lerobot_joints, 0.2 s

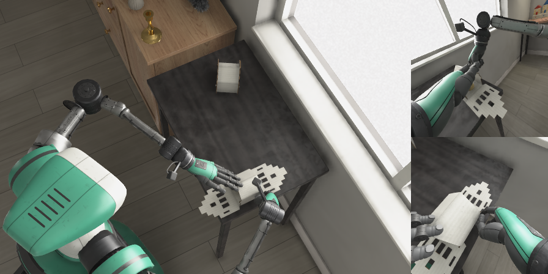R joints 59 47 -28 90 69 -91 38, 580 -257 833, -33 42 -85, 91 -8 -40, 0, tips 33 78 94, 28 109 122, 5 40 64, -10 38 59, -22 37 55. L joints 104 30 -93 108 72 -35 49, 482 -136 883, -14 -42 -89, -71 67 -21, 31, tips 55 -104 74, 27 -143 97, 6 -155 100, -18 -146 96, -39 -121 88. Torso joints 147. Base. Camera 116 -503 2450, 28 31 -91, 76 -65 2
{"right_j1.pos": 59.4, "right_j2.pos": 47.2, "right_j3.pos": -27.5, "right_j4.pos": 89.9, "right_j5.pos": 68.5, "right_j6.pos": -90.6, "right_j7.pos": 38.5, "right_grip.pos": 0, "right_thumb_x.pos": 32.7, "right_thumb_y.pos": 77.7, "right_thumb_z.pos": 93.9, "right_index_x.pos": 28.2, "right_index_y.pos": 108.7, "right_index_z.pos": 121.6, "right_middle_x.pos": 5.4, "right_middle_y.pos": 40.3, "right_middle_z.pos": 64.1, "right_ring_x.pos": -10.0, "right_ring_y.pos": 37.9, "right_ring_z.pos": 58.9, "right_little_x.pos": -22.2, "right_little_y.pos": 37.2, "right_little_z.pos": 54.7, "left_j1.pos": 104.0, "left_j2.pos": 29.6, "left_j3.pos": -93.0, "left_j4.pos": 107.8, "left_j5.pos": 72.2, "left_j6.pos": -34.7, "left_j7.pos": 49.4, "left_grip.pos": 32, "left_thumb_x.pos": 55.4, "left_thumb_y.pos": -103.8, "left_thumb_z.pos": 74.2, "left_index_x.pos": 27.3, "left_index_y.pos": -143.2, "left_index_z.pos": 97.2, "left_middle_x.pos": 5.7, "left_middle_y.pos": -155.4, "left_middle_z.pos": 99.9, "left_ring_x.pos": -18.4, "left_ring_y.pos": -145.8, "left_ring_z.pos": 96.4, "left_little_x.pos": -39.0, "left_little_y.pos": -120.6, "left_little_z.pos": 88.3, "t1.pos": 146.6, "forward.pos": 0.0, "left.pos": 0.0, "turn_left.pos": 0.0}

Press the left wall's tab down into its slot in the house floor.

{"right_j1.pos": 59.9, "right_j2.pos": 46.5, "right_j3.pos": -28.2, "right_j4.pos": 88.6, "right_j5.pos": 68.5, "right_j6.pos": -91.4, "right_j7.pos": 38.3, "right_grip.pos": 0, "right_thumb_x.pos": 32.7, "right_thumb_y.pos": 77.7, "right_thumb_z.pos": 93.8, "right_index_x.pos": 26.2, "right_index_y.pos": 110.7, "right_index_z.pos": 120.6, "right_middle_x.pos": 5.4, "right_middle_y.pos": 40.3, "right_middle_z.pos": 64.0, "right_ring_x.pos": -10.1, "right_ring_y.pos": 38.0, "right_ring_z.pos": 58.9, "right_little_x.pos": -22.0, "right_little_y.pos": 36.9, "right_little_z.pos": 55.2, "left_j1.pos": 103.9, "left_j2.pos": 29.1, "left_j3.pos": -93.5, "left_j4.pos": 106.4, "left_j5.pos": 76.3, "left_j6.pos": -36.3, "left_j7.pos": 47.4, "left_grip.pos": 16, "left_thumb_x.pos": 54.9, "left_thumb_y.pos": -104.0, "left_thumb_z.pos": 74.3, "left_index_x.pos": 27.2, "left_index_y.pos": -142.8, "left_index_z.pos": 97.6, "left_middle_x.pos": -2.3, "left_middle_y.pos": -144.3, "left_middle_z.pos": 110.6, "left_ring_x.pos": -17.5, "left_ring_y.pos": -133.9, "left_ring_z.pos": 108.4, "left_little_x.pos": -39.4, "left_little_y.pos": -122.9, "left_little_z.pos": 84.9, "t1.pos": 145.6, "forward.pos": -0.1, "left.pos": 0.0, "turn_left.pos": 0.0}
